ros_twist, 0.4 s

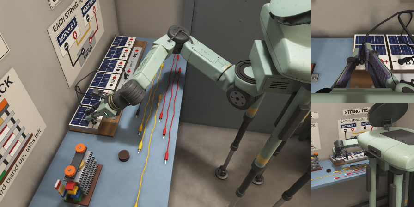R 832 132 83, 76 -4 -65, -6 -100 0, 11. Camera 499 699 806, 8 -67 -74, -99 -12 -1

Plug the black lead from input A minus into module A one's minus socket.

twist: {linear: {x: -0.015, y: 0.002, z: 0.003}, angular: {x: 0.01, y: 0.18, z: 0.00}}
gripper: {position: 0.002}
